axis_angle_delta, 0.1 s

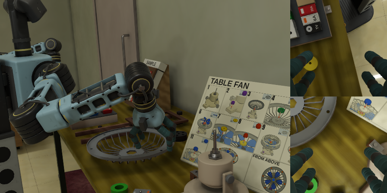R 183 -593 128, 36 21 -91, 51 -86 0, 77, tips 19 -47 131, 19 47 131, -19 46 131, -19 -47 131. L 292 285 150, -13 -23 -97, -87 50 0, 78, tips 19 47 131, 19 -47 131, -19 -47 131, -19 47 131. Base. Camera -400 -1302 481, 60 77 -23, 78 -63 -6

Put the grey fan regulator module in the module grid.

right position: -6.2 -3.6 -3.1; rotation: 0.18 -0.37 0.91 4.4; gripper: 7.8; thumb: 0.0 0.0 0.0; index: 0.0 0.0 0.0; middle: 0.0 0.0 0.0; ring: 0.0 0.0 0.0
left position: 0.0 0.0 0.0; rotation: 0.65 -0.76 -0.06 0.1; gripper: 7.8; thumb: 0.0 0.0 0.0; index: 0.0 0.0 0.0; middle: 0.0 0.0 0.0; ring: 0.0 -0.1 0.0
base: 0.0 0.0 0.0
